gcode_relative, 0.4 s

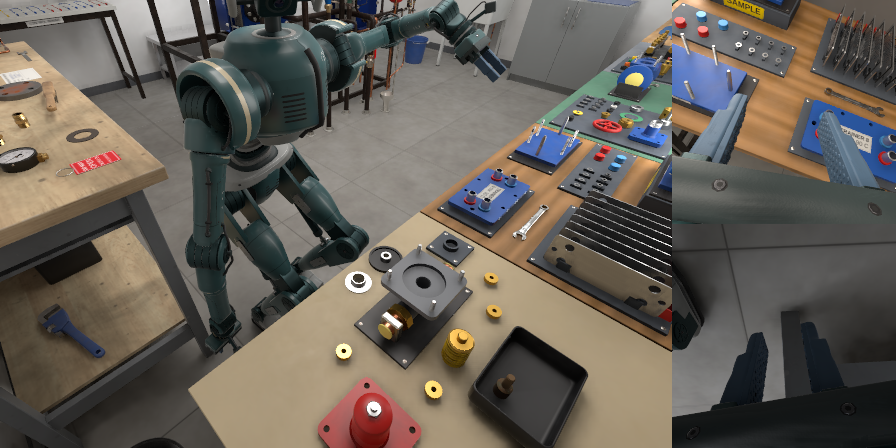R 7 -369 275, -27 1 -96, 0 -100 -1, 30. L 464 381 1046, 84 0 -55, 0 -100 -1, 60. Base. Camera 637 -649 1354, -41 62 -67, 83 56 1

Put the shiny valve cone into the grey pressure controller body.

M100 (base) -38.2 58.0 5.6
